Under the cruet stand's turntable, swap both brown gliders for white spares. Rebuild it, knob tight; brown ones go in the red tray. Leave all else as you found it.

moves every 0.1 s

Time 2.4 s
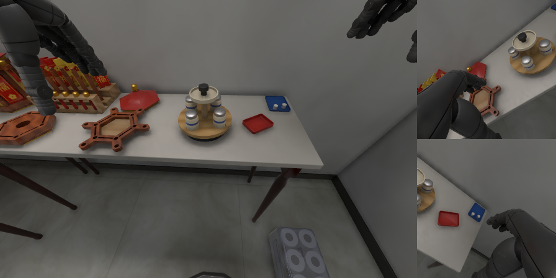C546 R565514317500600500505500600096t515488623i521606624m504606625r487607622l472604602e617508252 L450525307500600500495500400096t515512623i521394624m504394625r487393622l472396602e383513257 E503529

R500499499 L500499499
R500497498 L500497498
R500492497e499498503 L500492497e501499504
R500486497501500500500e499494504 L500486497501500500500e502496506
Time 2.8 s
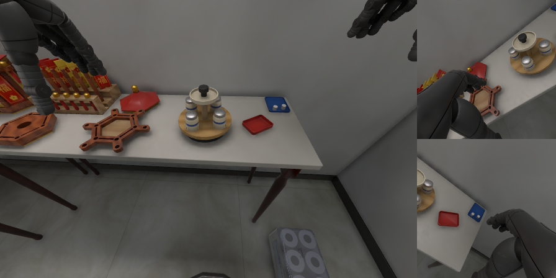C546 R565514318500600500505500600096t515488623i521606624m504606625r487607622l472604602e617510254 L450525307500600500495500400096t515512623i521394624m504394625r487393622l472396602e384515259 E503530

R500481497e499488502 L500482497e502490504
R500479497e498483500 L500479497e502485502
R500475497e497480499 L500476498e503482501
R500472498e495478499 L500473499e504481501
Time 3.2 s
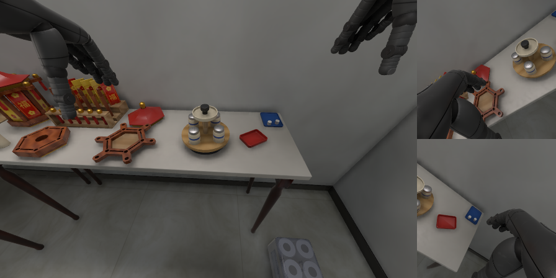C542 R566516324500600501505499600096t515488623i521606624m504606625r487607622l472604602e616514261 L451527314500600501495501400096t515512623i521394624m504394625r487393622l472396602e385519267 E503529

R500473500501500500500e495479499 L500473499501500500500e505481501
R499477500e496480498 L500476500e503482499
R500481499e497481497 L500480500e502482498
R500481499e497481497 L500481499e502483498
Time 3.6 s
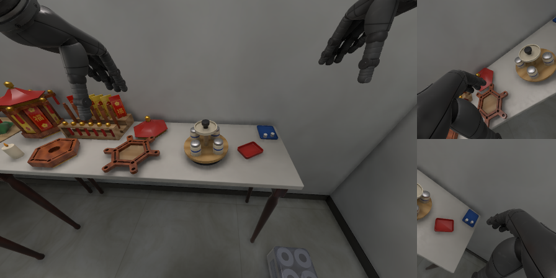C539 R566518331500600501505499600096t515488623i521606624m504606625r487607622l472604602e615518267 L451529322500600501495501400096t515512623i521394624m504394625r487393622l472396602e387524275 E503529

R500479499500500500500e497481498 L500480499e503483499
R500480499e497480497 L500480499e502482498
R500482499e498481497 L500481499e502482498
R500480499e497480498 L500480499e502482498
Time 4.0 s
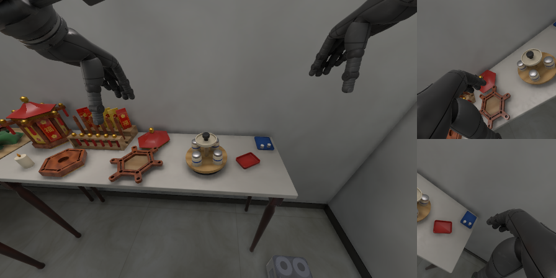C536 R567521337500600501505499600096t515488623i521606624m504606625r487607622l472604602e614520272 L452531328500600501495501400096t515512623i521394624m504394625r487393622l472396602e388527280 E503529

R500478500e496479498 L500478500e503481499
R500480500e497480498 L500479500e503482499
R500479500e497480498 L500480499e503482499
R500480500500500500500e497480498 L500480499499500500500e502482499
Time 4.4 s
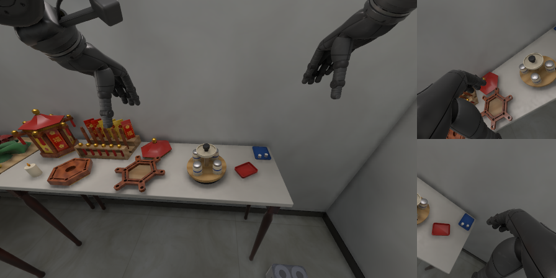C534 R567522343500600501505499600096t515488623i521606624m504606625r487607622l472604602e613522276 L452533333500600501495501400096t515512623i521394624m504394625r487393622l472396602e389530285 E503529

R500480499e498480498 L500480499e503483500
R500479499e497480498 L500478499e503482500
R500480499500500500500e497482499 L500480499e502484500
R500482499e498483499 L500482500e502485501
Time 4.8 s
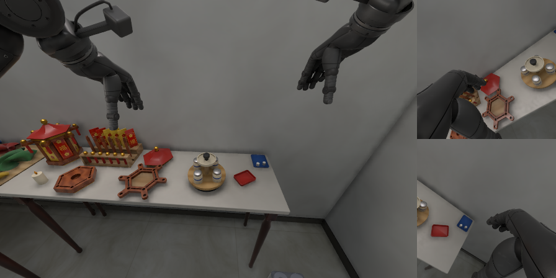C532 R567523347500600501505499600096t515488623i521606624m504606625r487607622l472604602e612523279 L452534338501600500495500400096t515512623i521394624m504394625r487393622l472396602e391532289 E503529

R500481500e498482499 L501481500e502484501
R500481500e498481499 L501481499e503484501
R501482499e498483500 L500482499e503486502
R501482499e498484500 L499482500e503487503
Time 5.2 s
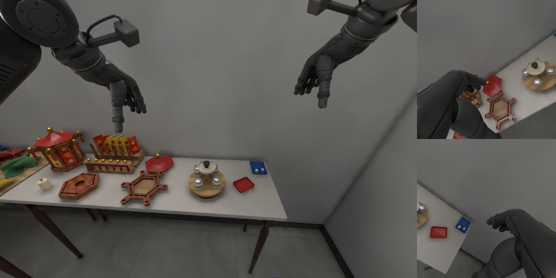C531 R568525350500600500505500600096t515488623i521606624m504606625r487607622l472604602e612524282 L452535341500600500495500400096t515512623i521394624m504394625r487393622l472396602e392534292 E503529

R500483499500500500500e498484501 L500483500e503488503
R499486499e500485501 L500486499e502490503
R500491499e501490501 L500491499e502494503
R500496499500500500500 Le502501504
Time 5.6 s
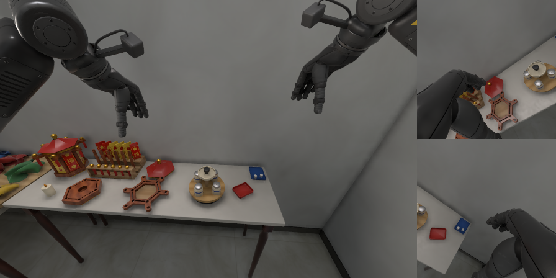C530 R568527352500600500505500600096t515488623i521606624m504606625r487607622l472604602e612526283 L453538343500600500495500400096t515512623i521394624m504394625r487393622l472396602e393538295 E503529

hold
hold
L500497498
R500497498
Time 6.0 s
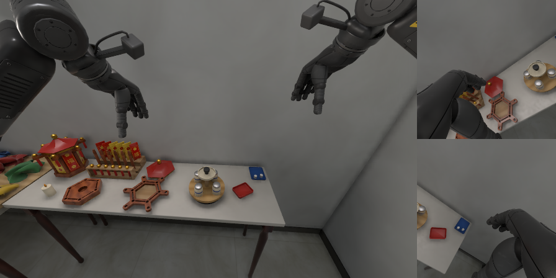C530 R568528352500600500505500600096t515488623i521606624m504606625r487607622l472604602e612526283 L453538343500600500495500400096t515512623i521394624m504394625r487393622l472396602e393539296 E503529

hold
Rr500499500
Ri501500500m501500500r500482501l500495503
Ri502500500r501452490l503467506
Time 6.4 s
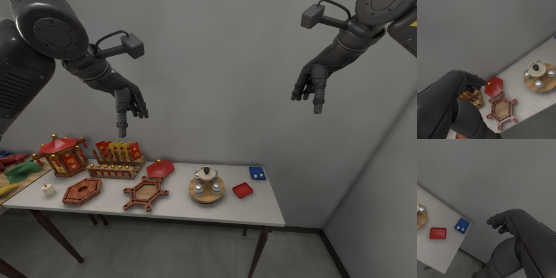C530 R568527352500600500505500600096t515488623i522605624m504606625r488595623l472601604e612525283 L453538343500600500495500400096t515512623i521394624m504394625r487393622l472396602e393539296 E503529

Ri502500500m502500500r502438461l507440489
Rr502456449l507443460
Rl502471455
Rr501498481
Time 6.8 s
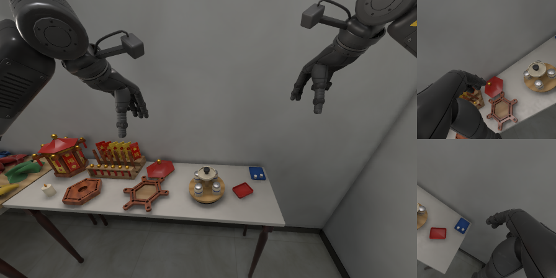C530 R568527352500600500505500600096t515488623i523606624m506606625r490540572l478538567e612525283 L453538343500600500495500400096t515512623i521394624m504394625r487393622l472396602e393539296 E503529

Rl500501489
Rr500500495l501500495
Li499500500m500505500r500501500
Rr500500499 Li497500500m500529496r500518501l500505503
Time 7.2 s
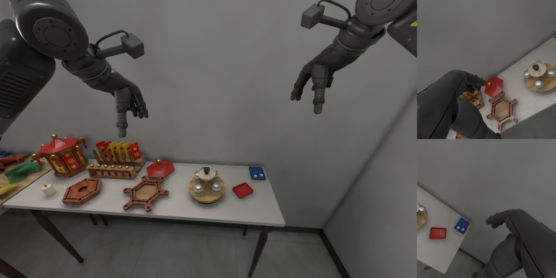C530 R568527352500600500505500600096t515488623i523606624m506606625r490540566l479539560e612525283 L453538343500600500495500400096t515512623i521394624m504397625r487394622l472396602e393539296 E503529

Li496500500m501553477r500547490l503533506
Li495500500m502552460r502562461l507560489
Lm502531456r503544450l507557460
Lm501511472r502518458l502529455
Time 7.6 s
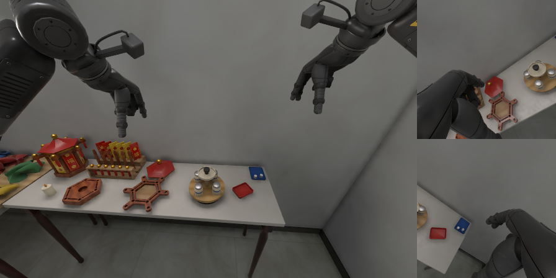C530 R568527352500600500505500600096t515488623i523606624m506606625r490540566l479539559e612525283 L453538343500600500495500400072t515512623i515395624m506455581r490459579l478462580e393539296 E503529

Ll501505470
Lm500501496l501499489
Lr500500497l501500496
Lm500500499
R499499499500500501500
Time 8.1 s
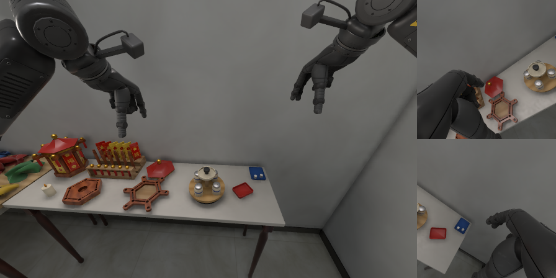C530 R568527352500600500505500600096t515488623i523606624m506606625r490540566l479539559e612525283 L453538343500600500495500400072t515512623i515395624m506457574r490460566l479461560e393539296 E503529

R497500499499500502500
R494502500499501503500
R491503500499502505500
R488504500499502507500
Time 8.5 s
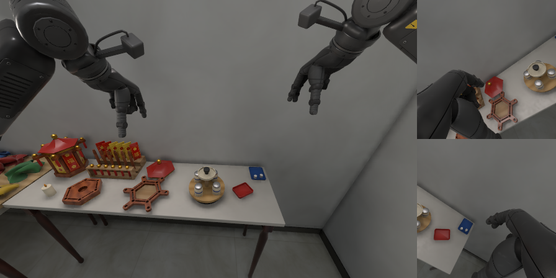C530 R565529353495600499507502600096t515488623i523606624m506606625r490540566l479539559e612526284 L453538343500600500495500400072t515512623i515395624m506457574r490460566l479461560e393539296 E503529

R485505500498502509500e500501500
R483506500498502510500
R482506500497503511500
R478507500496504513500e498503504
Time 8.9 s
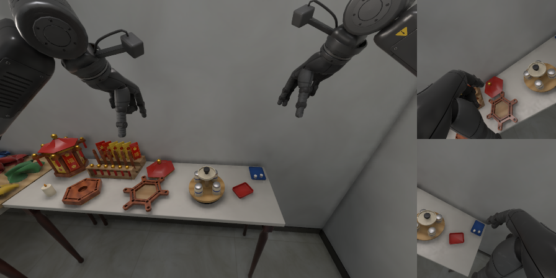C530 R557531353481598496510506599096t515488623i523606624m506606625r490540566l479539559e611527285 L453538343500600500495500400072t515512623i515395624m506457574r490460566l479461560e393538296 E503529

R476508500494505515500e499502502
R475508498493506517500e499504503
R473508498492507518500e498506505
R471507497491507519500e498505505
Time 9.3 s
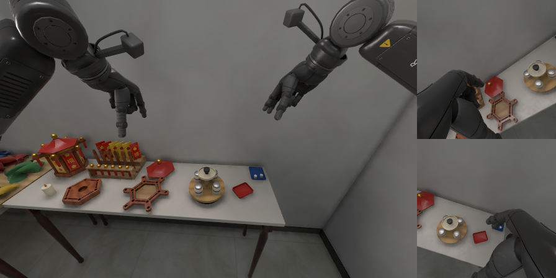C530 R545535353457590489515520597096t515488623i523606624m506606625r490540566l479539559e610529287 L453538343500600500495500400072t515512623i515395624m506457574r490460566l479461560e394538296 E503529

R469507496489508520500e498506505
R468507496487509521500e497507506
R467506495484510522500e496505506
R467505495481512523500e497506505
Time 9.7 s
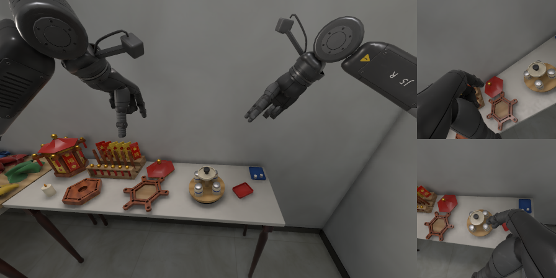C530 R530538351430569480518544588096t515488623i523606624m506606625r490540566l479539559e609531289 L453538343500600500495500400072t515512623i515395624m506457574r490460566l479461560e394538296 E503529

R468504494479513523500e497507506
R469503494476514523500e497508506
R470502495473515523500e497509506
R471501496471515523500e496510507
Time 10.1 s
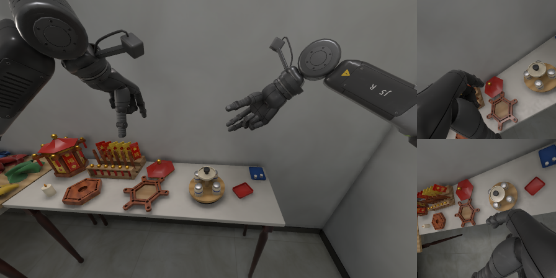C530 R516538349408533480513577562096t515488623i523606624m506606625r490540566l479539559e608535291 L453538343500600500495500400072t515512623i515395624m506457574r490460566l479461560e394538296 E503529

R472500497468516523500e497511506
R474501498464516522500e496509506
R476501499461517522500e496509506
R479501501459517520500e496510506
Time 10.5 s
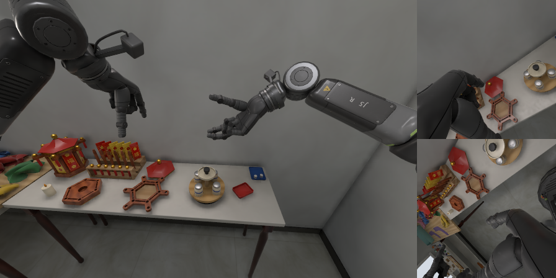C530 R503537349400493497493599513096t515488623i523606624m506606625r490540566l479539559e607538294 L453538343500600500495500400072t515512623i515395624m506457574r490460566l479461560e394538296 E503529

R480504503455517520500e495511507
R482505504452516519500e496513506
R484509505449516518500e496514506
R486511507447515518500e495512506
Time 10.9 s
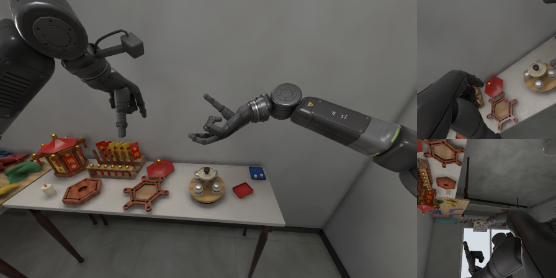C530 R495539353409477535462578451096t515488623i523606624m506606625r490540566l479539559e605544297 L453538343500600500495500400072t515512623i515395624m506457574r490460566l479461560e394538296 E503529

R487512508446514517500e495513506
R487516510443514517500e493515507
R486518512441515518500
R485525516437516519500
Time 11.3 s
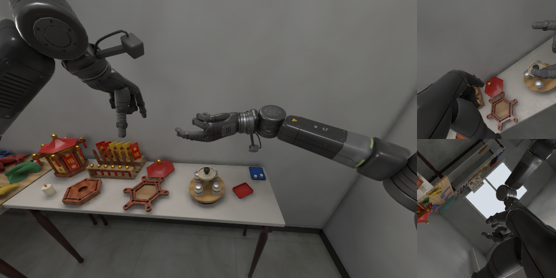C530 R490547360424501566435506425096t515488623i523606624m506606625r490540566l479539559e602549299 L453538343500600500495500400072t515512623i515395624m506457574r490460566l479461560e394539296 E503529

R483527520437519520500
R483532525443522517500
R484534527454524512500
R486535528466525507500
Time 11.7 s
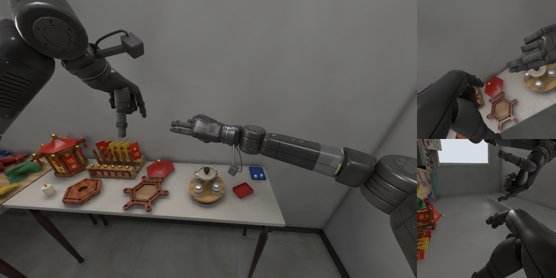C530 R483563371441543569425440473096t515488623i523606624m506606625r490540566l479539559e595555304 L453538343500600500495500400072t515512623i515395624m506457574r490460566l479461560e394538296 E503529

R489535525477525500500e476508511
R493535521484524493500e474506511
R496536517486523488500e473504510
R499536512487522486500e470503510
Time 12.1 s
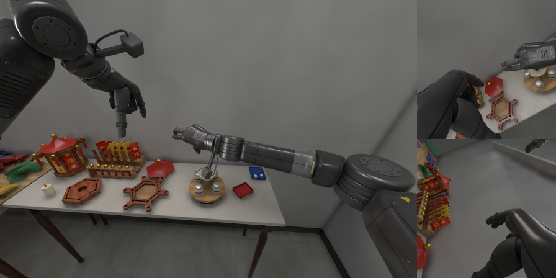C530 R480580381471567568420444520096t515488623i523606624m506606625r490540566l479539559e584557308 L453538343500600500495500400072t515512623i515395624m506457574r490460566l479461560e394538296 E503529

R502536506485522486500e471501508
R505538499482523488500
R508538493478526492500
R511537488474532497500e468498505
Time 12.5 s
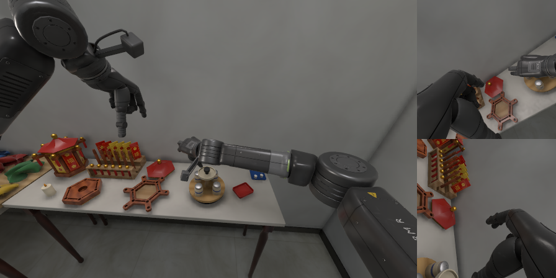C530 R483598381505586550426469560096t515488623i523606624m506606625r490540566l479539559e572558311 L453538343501600500495500400072t515512623i515395624m506457574r490460566l479461560e394538296 E503529

R512535484472537503500e469496504
R511528482475540507500e470495503
R510521483480541508500e475497501
R509513485485539507500e478496500
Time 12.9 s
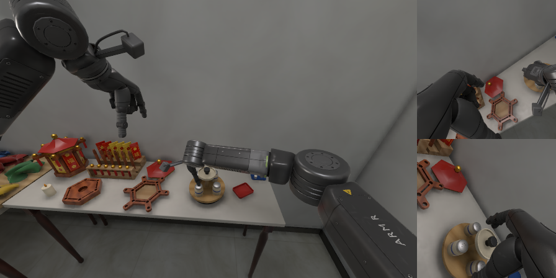C530 R488612372514599508475495597096t515488623i523606624m506606625r490540566l479539559e561557312 L453538343501600500495500400072t515512623i515395624m506457574r490460566l479461560e394538296 E503529

R508511486488538507500e478495500
R507507488491537507500e482496499
R507506488493536505500e483496498
R507504488495534504500e482496499
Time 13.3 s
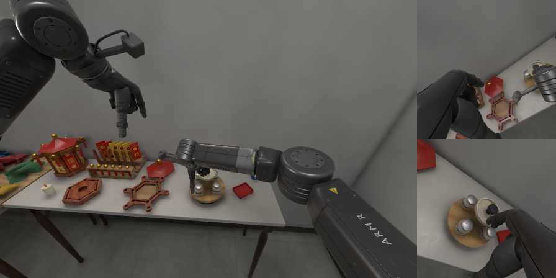C530 R490617366502599488530510595096t515488623i523606624m506606625r490540566l479539559e553555312 L453538343501600500495500400072t515512623i515395624m506457574r490460566l479461560e394538296 E503529

R507501488496533503500e483497499
R507500488497531501500e484497498
R506499488499530500500e483497498
R506498489500529499500e485498497
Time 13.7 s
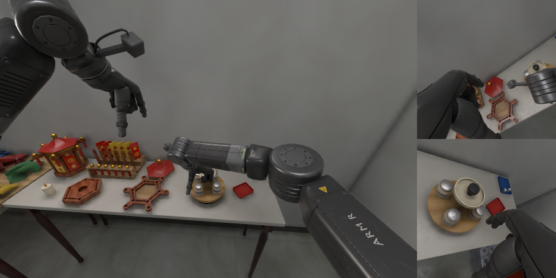C530 R492617361493599486570515570096t515488623i523606624m506606625r490540566l479539559e547553311 L453538343501600500495500400072t515512623i515395624m506457574r490460566l479461560e394538296 E503529

R506497489501527499500e487500498
R506497489501525498500e488498497
R506496489501523497500e488499497
R506495490502521497500e488498498
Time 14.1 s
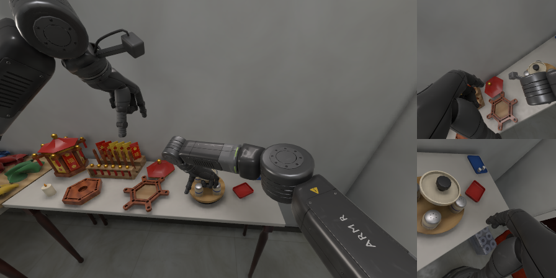C530 R495616357491599490592512538096t515488623i523606624m506606625r490540566l479539559e542553310 L453538343501600500495500400072t515512623i515395624m506457574r490460566l479461560e394538296 E503529

R505496490502519497500e489499498
R505494491502518496500e489499497
R504494491502516496500e489498497
R504495492502514497500
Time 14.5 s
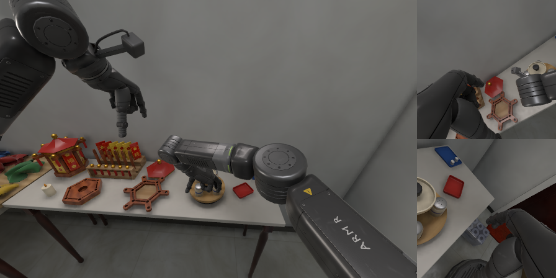C530 R496614353495600496599506513096t515488623i523606624m506606625r490540566l479539559e538552309 L453538343501600500495500400072t515512623i515395624m506457574r490460566l479461560e394538296 E503529

R504495493502512497500
R503495493501510497500
R503496494501509498500
R503497495501507498500
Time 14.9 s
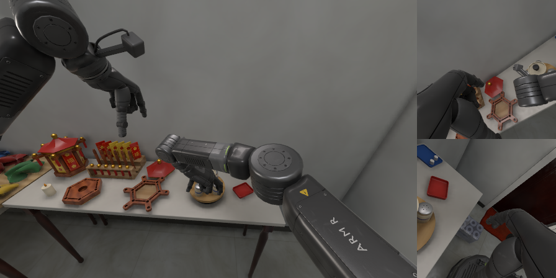C530 R498613351498600499600502496096t515488623i523606624m506606625r490540566l479539559e536552309 L453538343501600500495500400072t515512623i515395624m506457574r490460566l479461560e394538296 E503529

R502497496501505498500
R501498497501503499500
hold
R502499498
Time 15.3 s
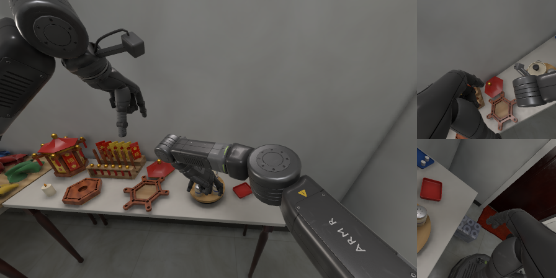C530 R498612350500600500600500491096t515488623i523606624m506606625r490540566l479539559e536552309 L453538343501600500495500400072t515512623i515395624m506457574r490460566l479461560e394538296 E503529

hold
hold
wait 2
R501498498
hold
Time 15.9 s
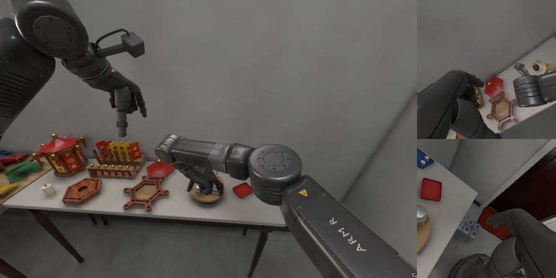C530 R498612350500600500600500491096t515488623i523606624m506606625r490540566l479539559e536552309 L453538343501600500495500400072t515512623i515395624m506457574r490460566l479461560e394538296 E503529

R502498498
hold
hold
hold
B501500500
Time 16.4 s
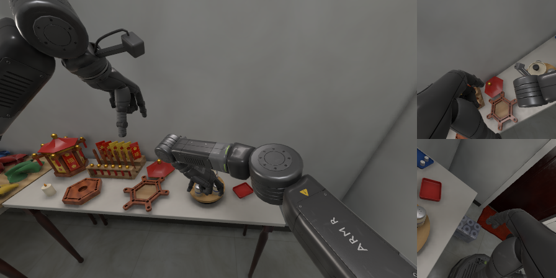C530 R498612350500600500600500491096t515488623i523606624m506606625r490540566l479539559e536552309 L453538343501600500495500400072t515512623i515395624m506457574r490460566l479461560e394538296 E503529

B507500500
B517501499
B529502498
B539502498
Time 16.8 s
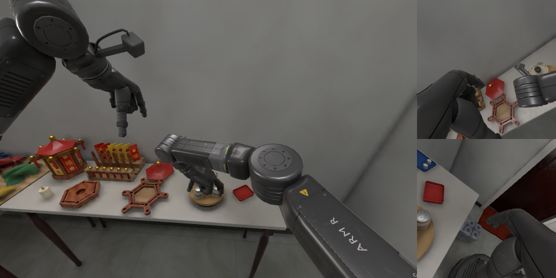C530 R498611351500600500600500491096t515488623i523606624m506606625r490540566l479539559e536552311 L453537343501600501495501400072t515512623i515395624m506457574r490460566l479461560e394538298 E503529

B547502498
B551502497
R501499500500501500500 B553502497
Re496497499 B551502497
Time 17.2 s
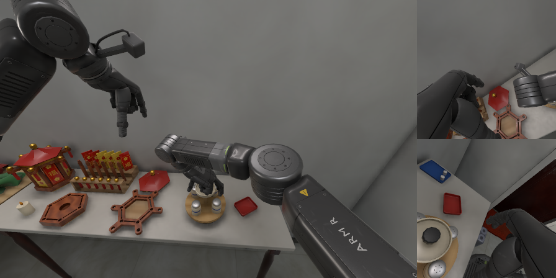C530 R498612350500600500600500491096t515488623i523606624m506606625r490540566l479539559e536552308 L453538343501600500495500400072t515512623i515395624m506457574r490460566l479461560e395538296 E503529

R501498497 B547502498
L501498495500500500500 B541502498
B531502498
B520501499
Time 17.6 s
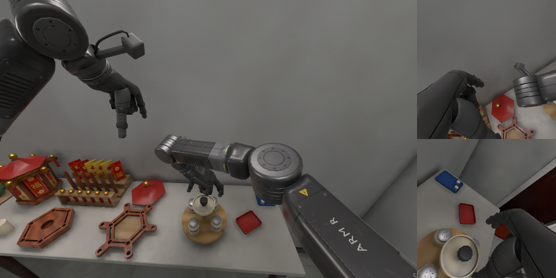C530 R498613349500600500600500490096t515488623i523606624m506606625r490540566l479539559e536551307 L453539342501600500495500400072t515512623i515395624m506457574r490460566l479461560e394538294 E503529

B509500500
hold
hold
hold
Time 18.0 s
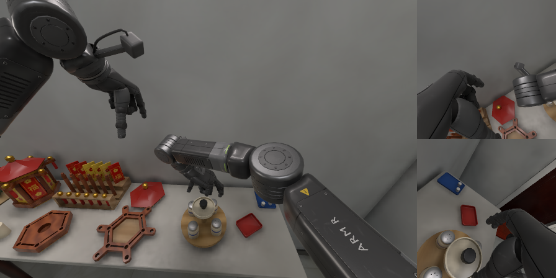C530 R498612350500600500600500490096t515488623i523606624m506606625r490540566l479539559e536551309 L453538342501600500495500400072t515512623i515395624m506457574r490460566l479461560e394538296 E503529

hold
hold
hold
hold
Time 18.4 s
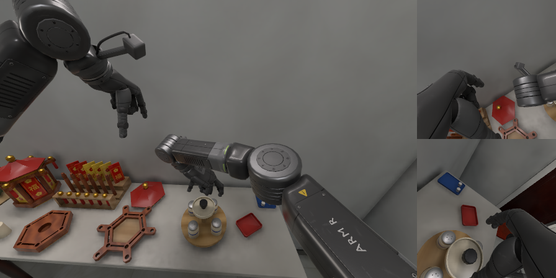C530 R498612350500600500600500490096t515488623i523606624m506606625r490540566l479539559e536552308 L453539343501600500495500400072t515512623i515395624m506457574r490460566l479461560e395539296 E503529

hold
hold
hold
E499501
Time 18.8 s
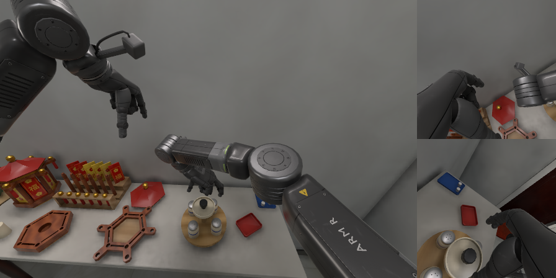C530 R498612350500600500600500490096t515488623i523606624m506606625r490540566l479539559e536552309 L453538343501600500495500400072t515512623i515395624m506457574r490460566l479461560e394538296 E503529

E493516
E482543
E471568
E466578
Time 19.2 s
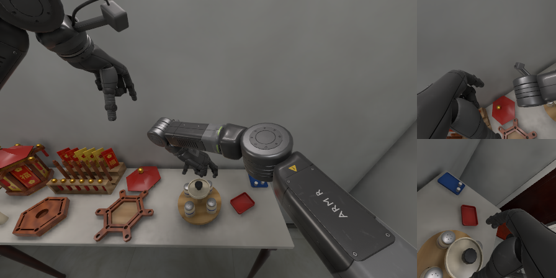C538 R491609351500600500600500497096t515488623i523606624m506606625r490540566l479539559e531549312 L446536341501600500501500400072t515512623i515395624m506457574r490460566l479461560e390536290 E500538

E472563
hold
hold
hold
